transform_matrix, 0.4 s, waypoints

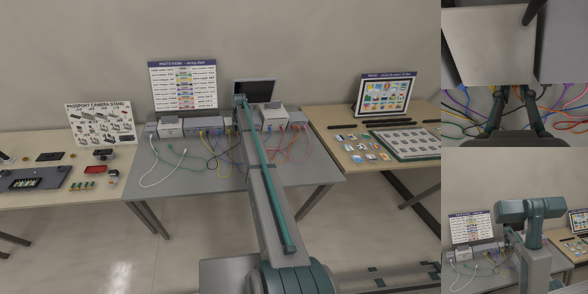R 882 -23 904, 4 0 -100, 0 -100 0, 19. Base. Camera 34 162 1659, 68 -7 -73, -10 -100 0
matrix: 0.999 -0.004 0.043 0.882 -0.004 -1.000 0.003 -0.023 0.043 -0.003 -0.999 0.904; gripper: 0.019
base: 0.000 0.000 0.000

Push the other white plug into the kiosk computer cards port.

matrix: 0.999 -0.004 0.034 0.875 -0.004 -1.000 0.004 -0.022 0.034 -0.004 -0.999 0.915; gripper: 0.026
